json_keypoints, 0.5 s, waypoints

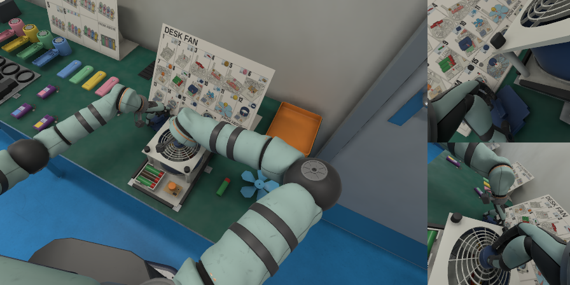R 522 -113 114, 0 0 -100, 85 53 1, 13, tips 13 26 105, 18 51 106, 3 52 106. L 651 4 7, 0 0 -100, -80 60 0, 30, tips 12 -10 91, 13 -68 91, 5 -37 62. Base. Camera 127 -276 738, 54 7 -84, 19 -98 4
{"right": {"points": [521.8, -113.9, 234.5, 508.4, -122.2, 114.4, 536.3, -104.8, 114.5], "thumb": [12.9, 26.0, 104.7], "index": [17.8, 51.4, 105.7], "middle": [3.4, 51.7, 105.6]}, "left": {"points": [650.6, 4.2, 127.4, 630.4, 19.3, 7.4, 670.6, -10.9, 7.4], "thumb": [11.8, -9.6, 90.7], "index": [12.9, -68.0, 91.2], "middle": [5.1, -37.0, 61.7]}, "base": [0.0, 0.0, 0.000]}

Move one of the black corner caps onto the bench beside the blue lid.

{"right": {"points": [521.3, -115.5, 227.5, 505.8, -125.0, 107.5, 536.8, -105.6, 107.5], "thumb": [10.8, 22.2, 105.8], "index": [17.8, 51.1, 105.4], "middle": [3.4, 51.8, 106.1]}, "left": {"points": [649.0, 3.0, 155.5, 630.7, 16.9, 35.5, 667.0, -10.8, 35.5], "thumb": [13.3, -13.9, 90.6], "index": [13.4, -63.9, 91.2], "middle": [5.1, -37.2, 61.5]}}
